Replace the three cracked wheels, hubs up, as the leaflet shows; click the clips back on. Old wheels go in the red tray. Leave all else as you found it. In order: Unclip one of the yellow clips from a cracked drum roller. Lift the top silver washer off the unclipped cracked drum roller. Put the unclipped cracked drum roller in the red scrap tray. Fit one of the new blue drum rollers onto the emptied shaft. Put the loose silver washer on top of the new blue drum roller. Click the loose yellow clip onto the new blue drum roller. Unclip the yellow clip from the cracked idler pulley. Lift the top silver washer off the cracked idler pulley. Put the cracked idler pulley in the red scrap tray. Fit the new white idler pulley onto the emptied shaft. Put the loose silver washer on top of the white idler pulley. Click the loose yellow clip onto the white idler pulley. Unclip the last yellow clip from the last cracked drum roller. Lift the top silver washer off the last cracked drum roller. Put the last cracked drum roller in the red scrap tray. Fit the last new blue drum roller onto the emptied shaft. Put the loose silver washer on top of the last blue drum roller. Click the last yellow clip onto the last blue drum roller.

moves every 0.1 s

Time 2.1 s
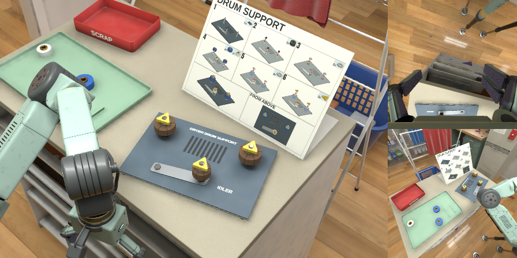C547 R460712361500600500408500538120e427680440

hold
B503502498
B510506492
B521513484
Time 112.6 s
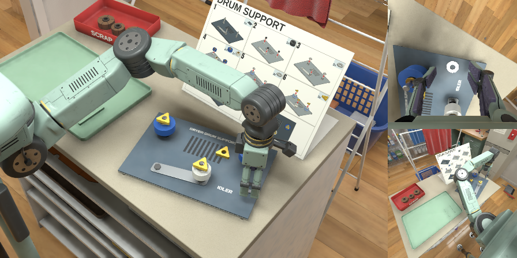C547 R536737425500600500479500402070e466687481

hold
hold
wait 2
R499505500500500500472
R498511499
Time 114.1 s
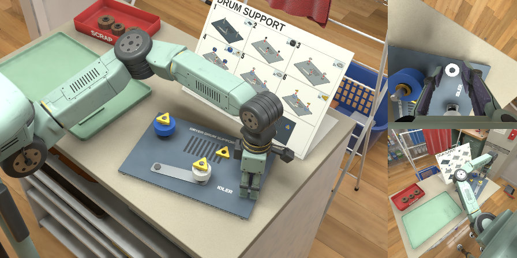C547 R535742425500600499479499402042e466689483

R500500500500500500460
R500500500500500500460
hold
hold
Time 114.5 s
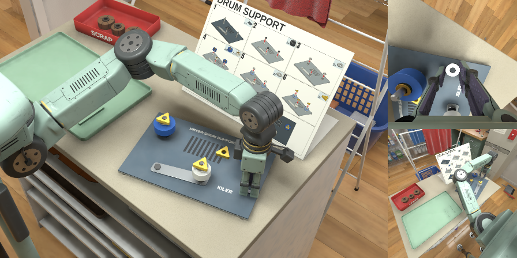C547 R535742425500600499479499402030e466689483

hold
hold
hold
R500498500
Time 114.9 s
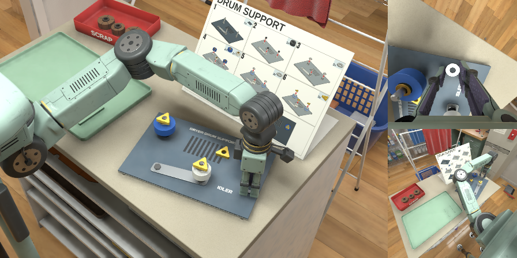C547 R535742425500600499479499402029e466689483

R500494500
R500484501500502500500
R500471502500504500500
R501462509500505500500
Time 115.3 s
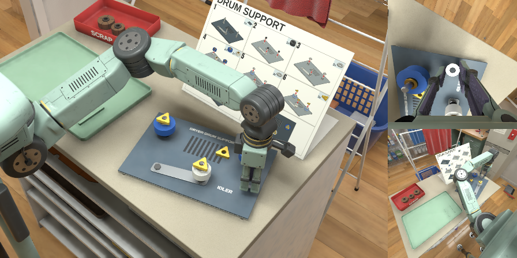C547 R535735425500600499476499403029e466686482

R501460518501507500500
R501468530501508500500
R501482539500509500500
R502495540500508500500
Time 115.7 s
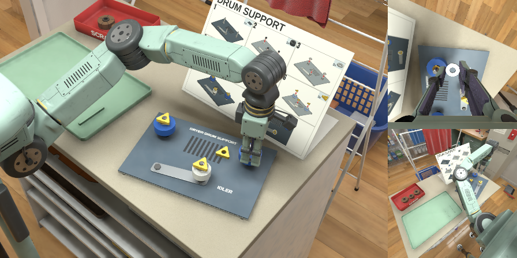C547 R535722436500600500466500406029e462682484

R502504531500507500500
R501506517
R500504507501502500500
R500501501
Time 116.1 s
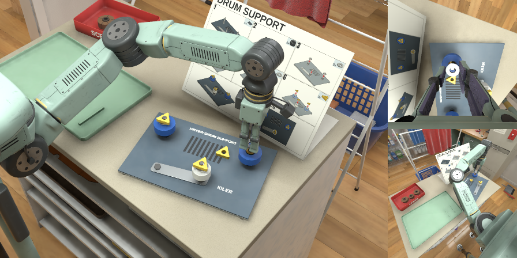C547 R536723445500600500459500409029e459684488

hold
hold
R500503500
R500505501
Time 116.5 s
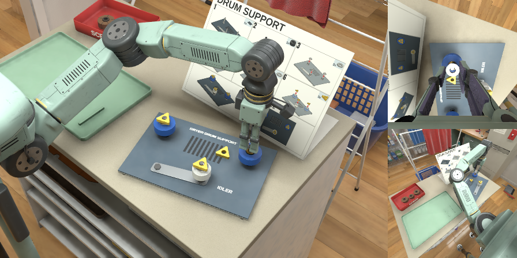C547 R536724445500600500459500409029e459684488

R500508501
R500510500
R500510500
R500509500
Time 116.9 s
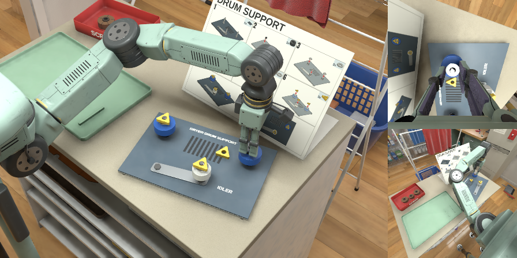C547 R536728445500600500459500409029e459685489

R500506500
hold
hold
R500499500500500500540
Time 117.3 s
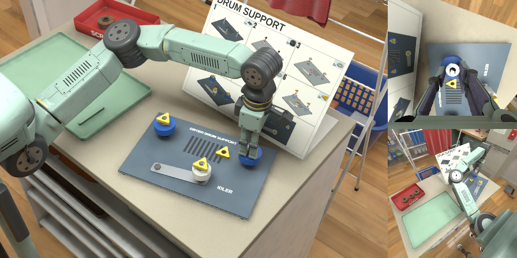C547 R536729445500600500459500409029e459686489

R500498500500500500540
R500496500500500500540
R500493500500500500540
R500490500500500500540
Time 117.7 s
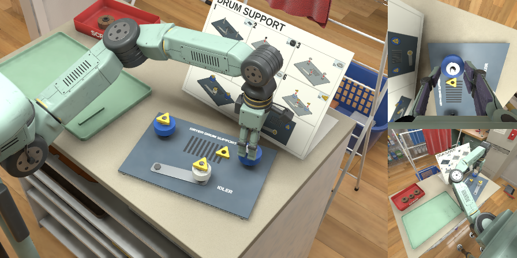C547 R536727445500600500459500409056e459685489

R498488501500500500536
R490488505
R481490510
R472498515
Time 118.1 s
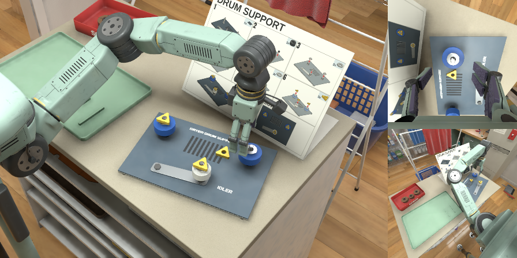C547 R531723448501600500459500409087e456683491

R469507516e475505526
R474520514
R482530509
R490530505
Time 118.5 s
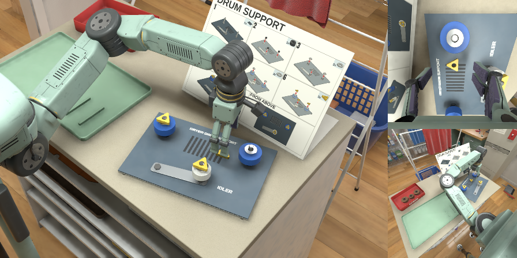C547 R521732453501600500459500409087e447686501

R496523502
R499512500
hold
hold
hold
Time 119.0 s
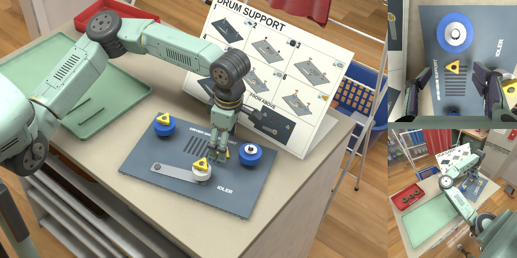C547 R520736453500600500459500409087e446689503

hold
R500508500500500500460
R500516500500500500460
R500515501500500500460
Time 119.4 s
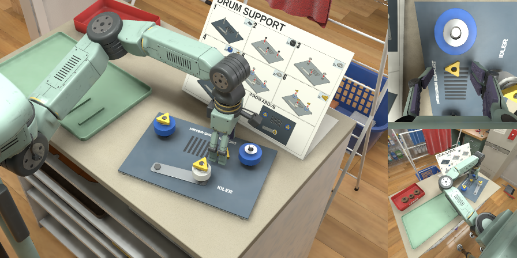C547 R520740453500600500459500409076e446690503

R500508500500500500460
R500503500500500500460
R500501500500500500460
R500500500500500500460
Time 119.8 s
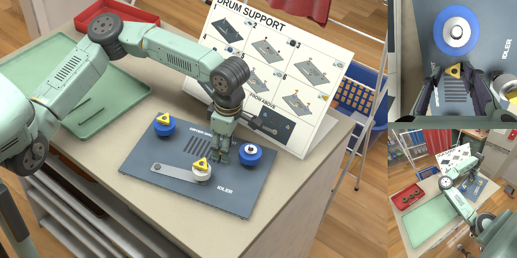C547 R520741453500600500459500409041e446691504

R500500500500500500460
R500500500500500500463
hold
hold
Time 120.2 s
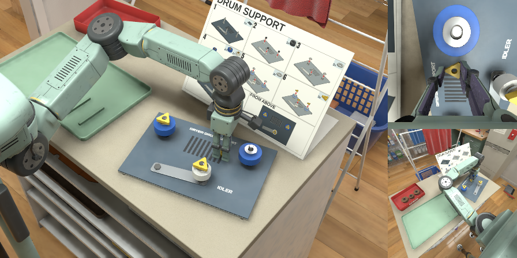C547 R520741453500600500459500409032e446691504

R500496500
R500490500
R501478499
R503468498
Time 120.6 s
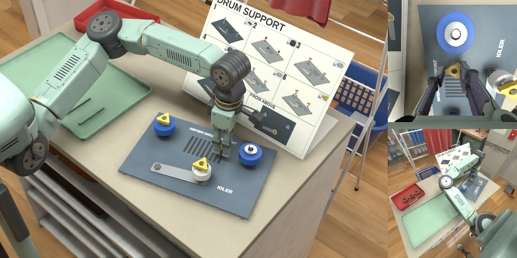C547 R521735453500600500459500409032e446689503

R510461495
R518461492
R528472488
R532489485500500500500
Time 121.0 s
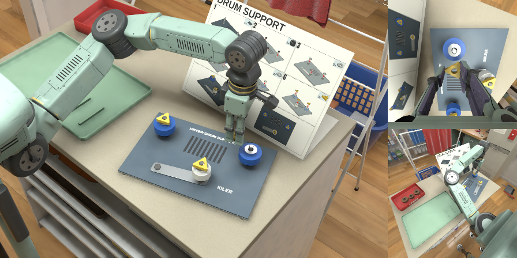C547 R529722449500600500459500409032e452683495

R529501487
R521506491
R510506496
hold
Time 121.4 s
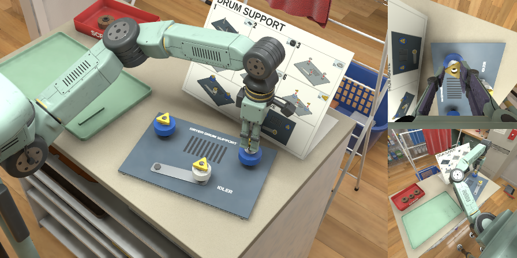C547 R536723446500600500459500409032e460684488

hold
hold
R500502500
R500505500
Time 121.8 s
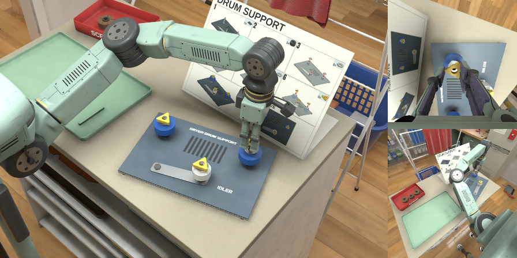C547 R536724446500600500459500409032e459684488

R500508500
R500509500
R500510500
R500510500
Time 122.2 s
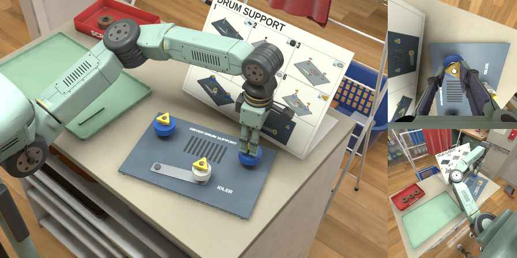C547 R536727446500600500459500409032e459686489

R500511500
R500513500
hold
R500513500
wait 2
R500506500
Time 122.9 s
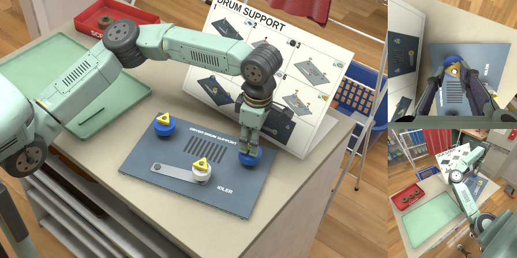C547 R536728446501600500459500409032e459686490

R500499500
R500498500
hold
hold
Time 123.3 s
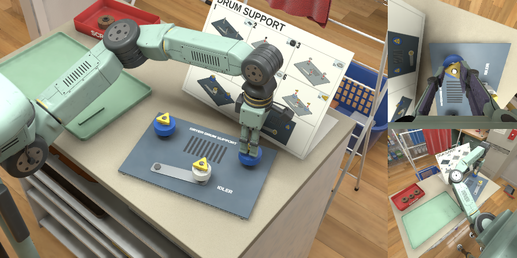C547 R536728446500600500459500409032e459686489

R500499500500500501540
R500500500500500500540
R500501500500500500540
R500501500500500500540
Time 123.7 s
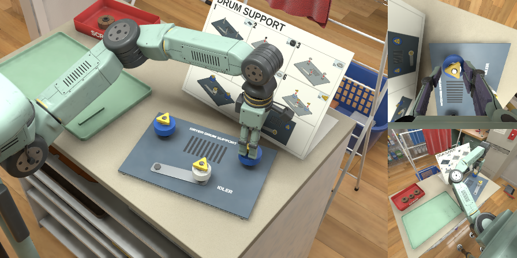C547 R536728446500600500459500409053e459686489

R500498500500500501540
R500495500500500500533
R500492500
R499490499
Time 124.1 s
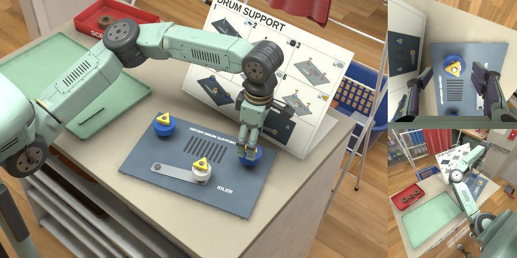C547 R536725446500600500459500409088e459685489

R494484496
R487478492
R478472488
R472470485
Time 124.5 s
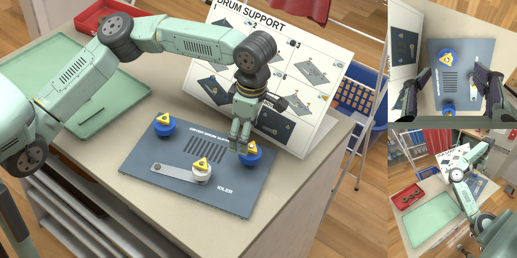C547 R530716442501600500459500409090e457681488

R471471484
R474476486500500501500
R480485490
R486493493
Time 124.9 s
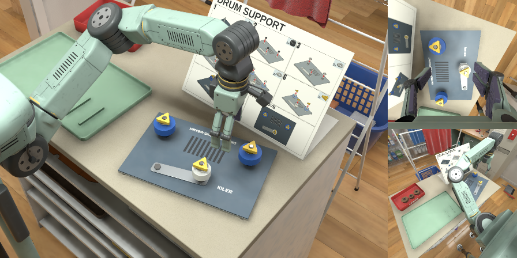C547 R520707437500600500459500409090e452675489

R493499496
hold
R500500500
hold
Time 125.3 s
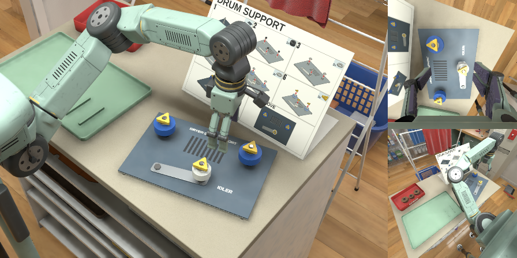C547 R519707436500600500459500409090e451674489

hold
hold
hold
hold
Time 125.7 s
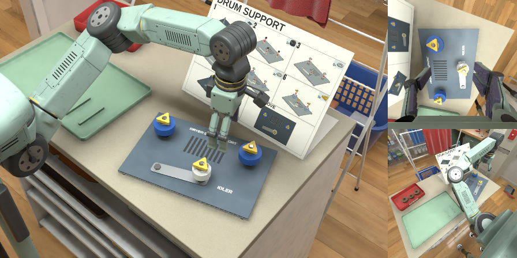C547 R519707436500600500459500409090e451674489

done
